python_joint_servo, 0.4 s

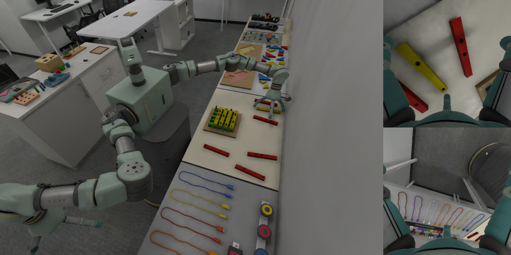R joints 105 24 66 111 26 126 -94, 165 -586 198, 0 0 -100, 0 100 0, 142, tips 0 -108 127, 96 55 129, -96 55 129. L joints 96 47 -112 44 -81 94 -116, 604 432 32, 7 -35 -93, 18 -92 36, 142, tips 0 101 134, 87 -51 134, -88 -50 134. Torso joints 249. Base. Camera 621 -488 838, -36 55 -75, 87 49 -5
right.servo_j([1.839, 0.417, 1.149, 1.934, 0.447, 2.204, -1.646])
right.gripper.move(0.142)
right.move_thumb(0.000, -0.108, 0.127)
right.move_index(0.096, 0.055, 0.129)
right.move_middle(-0.096, 0.055, 0.129)
left.servo_j([1.678, 0.813, -1.963, 0.768, -1.415, 1.646, -2.017])
left.gripper.move(0.142)
left.move_thumb(0.000, 0.101, 0.134)
left.move_index(0.087, -0.051, 0.134)
left.move_middle(-0.088, -0.050, 0.134)
torso.move(0.249)
base.move(0.000, 0.000, 0.000)

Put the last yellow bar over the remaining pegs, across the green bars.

right.move_thumb(0.000, -0.109, 0.127)
right.move_index(0.096, 0.055, 0.128)
right.move_middle(-0.096, 0.055, 0.128)
left.servo_j([1.660, 0.815, -1.954, 0.771, -1.409, 1.624, -2.010])
left.move_index(0.088, -0.051, 0.134)
left.move_middle(-0.087, -0.051, 0.134)
